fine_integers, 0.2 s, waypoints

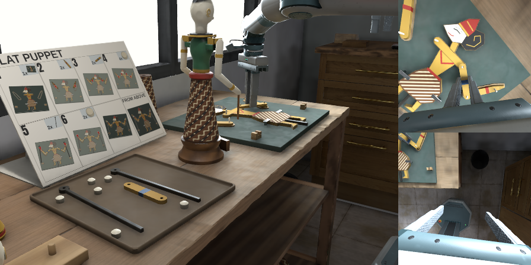R 416 -113 286, 0 0 -100, 0 -100 0, 128. L 707 258 39, 0 0 -100, 88 -47 0, 20. Base. Camera -26 1400 365, 62 -72 -31, -76 -65 0
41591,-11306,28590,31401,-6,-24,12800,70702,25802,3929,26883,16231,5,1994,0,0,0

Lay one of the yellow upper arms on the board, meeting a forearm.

41598,-11309,28583,31401,-7,-29,12800,70741,25780,3915,26812,16356,-16,0,-12,20,-1
